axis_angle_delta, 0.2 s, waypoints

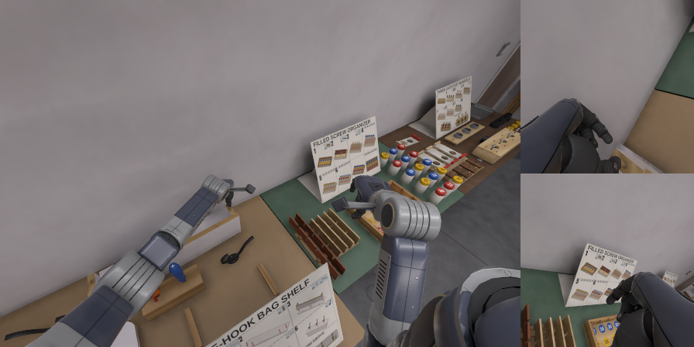R 424 -344 1219, 25 -9 -96, 91 -33 27, 42, tips 15 8 125, 15 86 126, 6 44 74, -10 40 66, -21 39 59. L 660 -7 1013, 1 0 -100, -99 17 -1, 9, tips 14 -30 124, 15 -64 125, 7 -43 74, -10 -40 66, -21 -39 60. Base. Camera 110 -17 1707, 69 -14 -71, -20 -98 0

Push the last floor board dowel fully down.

right position: 0.2 0.0 -0.1; rotation: -0.09 0.99 0.13 0.2; gripper: 4.1; thumb: 0.0 0.1 0.0; index: 0.0 0.0 0.0; middle: 0.0 0.0 -0.1; ring: 0.0 0.0 0.0; little: 0.0 0.0 0.1
left position: -0.1 0.2 -2.0; rotation: 0.50 0.80 0.33 0.4; gripper: 0.9; thumb: 0.1 0.0 0.0; index: 0.0 0.0 0.0; middle: 0.0 0.0 0.0; little: 0.0 0.0 0.0
base: 0.0 0.0 0.0
